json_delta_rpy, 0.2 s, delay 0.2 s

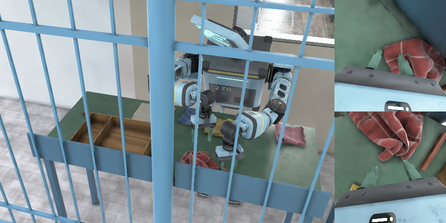R 571 -83 96, 20 1 -98, 52 -85 9, 70. L 679 60 38, 9 3 -100, 46 -89 1, 46. Base. Camera 1865 113 1170, -79 -22 -58, -27 96 0

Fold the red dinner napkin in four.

{"right": {"position": {"x": -1.7, "y": -0.8, "z": -1.5}, "rotation": {"roll": 2.3, "pitch": 1.2, "yaw": -5.8}, "grip": 0.56}, "left": {"position": {"x": 0.9, "y": -0.3, "z": -2.9}, "rotation": {"roll": 0.5, "pitch": 0.0, "yaw": 4.9}}}
